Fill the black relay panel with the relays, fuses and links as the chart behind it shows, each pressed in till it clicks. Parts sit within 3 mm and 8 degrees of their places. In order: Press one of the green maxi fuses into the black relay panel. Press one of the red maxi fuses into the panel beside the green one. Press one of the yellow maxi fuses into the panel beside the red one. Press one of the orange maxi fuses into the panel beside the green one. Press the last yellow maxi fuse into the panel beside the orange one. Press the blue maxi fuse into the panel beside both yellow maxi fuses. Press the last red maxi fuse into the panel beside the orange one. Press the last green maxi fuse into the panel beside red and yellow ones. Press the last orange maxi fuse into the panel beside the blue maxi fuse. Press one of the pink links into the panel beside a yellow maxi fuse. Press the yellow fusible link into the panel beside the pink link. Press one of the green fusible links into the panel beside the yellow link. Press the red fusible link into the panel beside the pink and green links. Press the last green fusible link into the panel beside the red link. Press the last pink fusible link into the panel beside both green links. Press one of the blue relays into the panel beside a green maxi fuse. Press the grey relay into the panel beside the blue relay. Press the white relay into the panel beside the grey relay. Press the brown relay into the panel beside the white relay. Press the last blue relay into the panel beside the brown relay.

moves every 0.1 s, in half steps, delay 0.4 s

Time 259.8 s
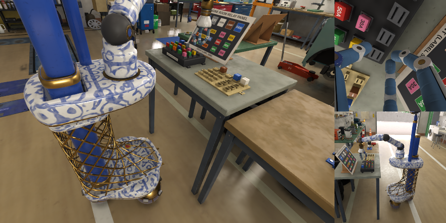C539 R557573516500600501585500553025t500459646i509505647m491506647e485498482

R554500409e543504475
R556500408
R556500408
R556500408
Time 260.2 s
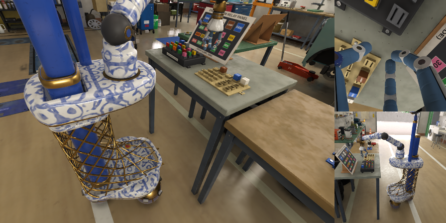C539 R571573494500600500585500553025t500459646i509505647m491506647e493496476

R557500410
R555500411e549516462
R556500408e549520458
R556500408e551522449
